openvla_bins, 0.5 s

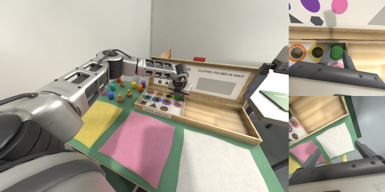R 332 18 236, 0 81 59, 81 35 -48, 110. L 218 -5 597, 30 46 84, 81 34 -48, 37. Base. Head 36 36. Camera 403, 0 -81 -59

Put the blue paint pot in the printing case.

128 128 128 128 128 128 255 128 128 129 128 127 129 109 128 128 128 128 128
